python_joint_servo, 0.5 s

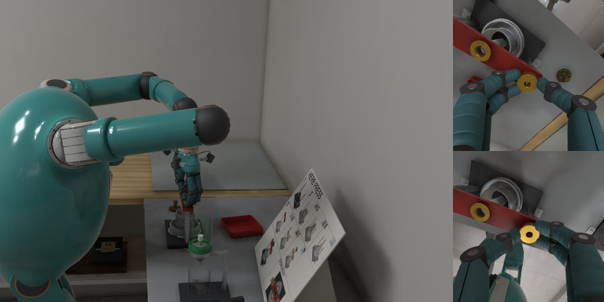R joints 107 64 -89 129 97 -75 165, 352 -136 954, 1 0 -100, 17 -99 0, 18, tips 0 -19 145, 12 16 145, -12 17 146. L joints 99 38 -74 107 -88 89 -163, 390 4 952, 0 0 -100, -28 96 0, 19, tips 0 19 145, 12 -18 146, -12 -17 146. Torso joints 467. Base. Camera -222 -1668 1655, 39 86 -32, 92 -40 5
right.servo_j([1.869, 1.124, -1.555, 2.249, 1.687, -1.302, 2.887])
right.gripper.move(0.018)
right.move_thumb(0.000, -0.019, 0.145)
right.move_index(0.012, 0.016, 0.145)
right.move_middle(-0.012, 0.017, 0.146)
left.servo_j([1.730, 0.655, -1.288, 1.868, -1.539, 1.547, -2.851])
left.gripper.move(0.019)
left.move_thumb(0.000, 0.019, 0.145)
left.move_index(0.012, -0.018, 0.146)
left.move_middle(-0.012, -0.017, 0.146)
torso.move(0.467)
base.move(0.000, 0.000, 0.000)

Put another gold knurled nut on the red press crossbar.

right.servo_j([1.838, 1.128, -1.519, 2.251, 1.682, -1.322, 2.362])
right.gripper.move(0.027)
right.move_thumb(0.000, -0.023, 0.145)
right.move_index(0.012, 0.020, 0.146)
right.move_middle(-0.012, 0.021, 0.146)
left.servo_j([1.730, 0.655, -1.290, 1.870, -1.537, 1.547, -2.847])
left.gripper.move(0.027)
left.move_thumb(0.000, 0.023, 0.145)
left.move_index(0.012, -0.022, 0.146)
left.move_middle(-0.012, -0.022, 0.145)
